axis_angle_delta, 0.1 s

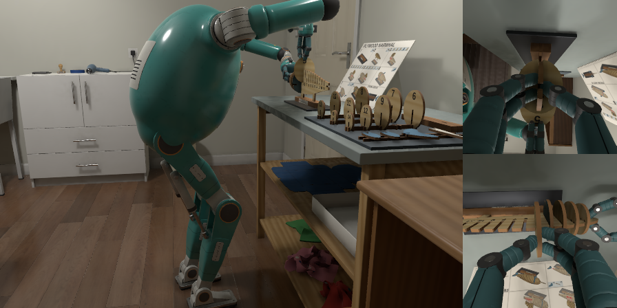R 499 35 1004, 2 8 -100, 20 98 9, 0, tips 0 -9 144, 12 8 146, -12 7 146. L 530 160 904, -20 -86 -47, 97 -23 1, 0, tips 0 9 145, 12 -8 146, -12 -8 146. Base. Camera -442 -1494 1017, 35 90 -24, 93 -37 -1

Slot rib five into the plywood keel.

right position: 0.1 -0.1 -1.3; rotation: -0.67 0.39 -0.63 0.1; thumb: 0.0 1.9 -1.0; index: 0.0 -1.6 -0.7; middle: 0.0 -1.7 -0.8
left position: 0.0 0.0 0.0; rotation: 0.30 -0.94 -0.15 0.1; thumb: 0.0 -1.9 -1.0; index: 0.0 1.6 -0.7; middle: 0.0 1.7 -0.9
